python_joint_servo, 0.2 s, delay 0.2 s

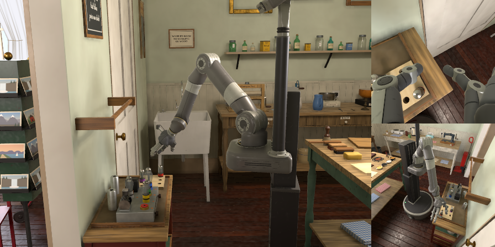R joints 35 40 1 113 -28 -17 115, 637 -341 924, 61 -23 -76, -36 -93 0, 43, tips 0 -34 176, 30 125 157, 0 32 178, -30 124 157. Torso joints 812. Base. Camera 15 1673 1540, 21 -96 -20, -98 -21 -1
arm.servo_j([0.608, 0.703, 0.017, 1.969, -0.490, -0.301, 2.010])
arm.gripper.move(0.043)
arm.move_thumb(0.000, -0.034, 0.176)
arm.move_index(0.030, 0.125, 0.157)
arm.move_middle(0.000, 0.032, 0.178)
arm.move_ring(-0.030, 0.124, 0.157)
torso.move(0.812)
base.move(0.000, 0.000, 0.000)

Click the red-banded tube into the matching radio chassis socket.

arm.servo_j([0.659, 0.779, 0.038, 1.949, -0.515, -0.397, 1.989])
arm.gripper.move(0.044)
arm.move_ring(-0.030, 0.124, 0.158)
